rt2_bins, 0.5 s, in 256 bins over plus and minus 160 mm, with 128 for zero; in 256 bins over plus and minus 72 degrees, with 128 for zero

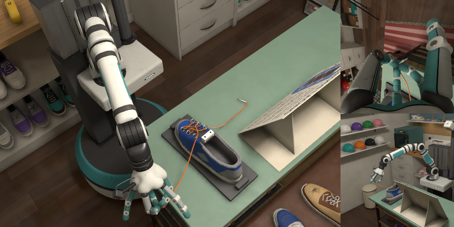R 717 -254 98, 50 -18 -85, -50 73 -46, 3, tips 0 -8 133, 94 -31 143, 7 8 133, -7 7 133, -93 -30 143. Base. Camera 1087 -420 1114, -48 33 -81, 66 75 -8

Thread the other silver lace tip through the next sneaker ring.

0 82 140 126 139 131 119 255 128 128 128 128 128 128 128 128 128 128 128 128 128 128 128 128 128 128
